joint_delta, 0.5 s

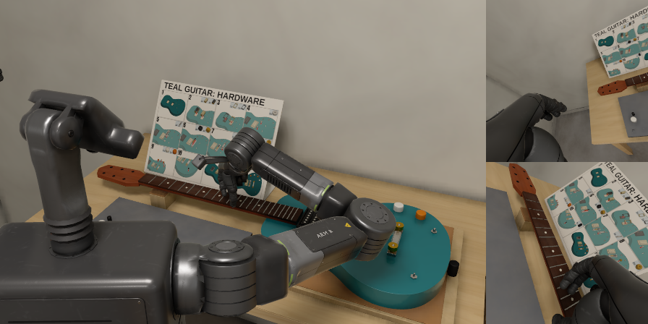R joints 76 56 -59 117 62 -79 39, 500 -209 106, 1 -1 -100, 96 28 0, 36, tips 15 22 124, 24 72 125, 6 73 125, -10 40 66, -21 39 59. L joints 138 51 -68 94 96 -115 46, 390 269 460, 1 -1 -100, -100 0 -1, 96, tips 15 12 123, 21 -106 124, 4 -106 125, -13 -107 122, -28 -104 102. Torso joints 226. Base. Camera -529 -264 817, 86 2 -51, 1 -100 -2

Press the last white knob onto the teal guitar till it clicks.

R538297453450436439569501t500500500i500499500m500500500r500500500l500500500 L500500500499500500500500 B500500500
